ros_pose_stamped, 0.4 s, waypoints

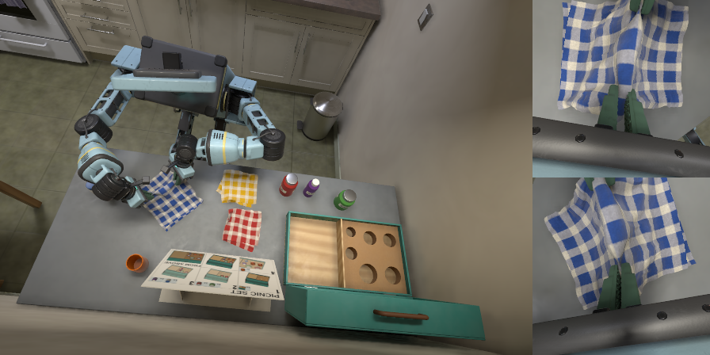R 597 4 92, -28 28 -92, 67 75 3, 3. L 508 83 94, 31 -24 -92, -66 -75 -3, 10. Base. Camera 899 404 1111, -44 3 -90, -20 97 13
right_pose: {position: {x: 0.5975, y: 0.0035, z: 0.0916}, orientation: {x: -0.346, y: -0.916, z: -0.083, w: 0.183}}
right_gripper: {position: 0.0033}
left_pose: {position: {x: 0.5082, y: 0.0830, z: 0.0943}, orientation: {x: 0.915, y: -0.351, z: 0.191, w: 0.057}}
left_gripper: {position: 0.0100}
base: {forward: 0.0000, left: 0.0000, turn_left: 0.000}

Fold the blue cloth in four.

right_pose: {position: {x: 0.5969, y: 0.0030, z: 0.1461}, orientation: {x: -0.340, y: -0.918, z: -0.114, w: 0.172}}
right_gripper: {position: 0.0045}
left_pose: {position: {x: 0.5088, y: 0.0823, z: 0.1474}, orientation: {x: 0.912, y: -0.356, z: 0.199, w: 0.026}}
left_gripper: {position: 0.0052}
